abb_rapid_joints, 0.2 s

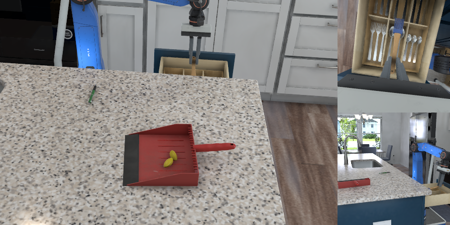R joints -7 -9 110 -12 81 97, 709 -74 860, 1 -20 -98, -100 -3 0, 16. Camera 660 -1980 1849, -2 83 -56, 100 6 5
MoveAbsJ [-6.8,-9.4,109.6,-12.0,81.0,97.2], vmax, fine, tool0;
g_MoveTo 16.2;

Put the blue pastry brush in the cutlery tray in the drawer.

MoveAbsJ [-6.7,-9.1,110.5,-12.1,79.8,97.4], vmax, fine, tool0;
g_MoveTo 0.4;
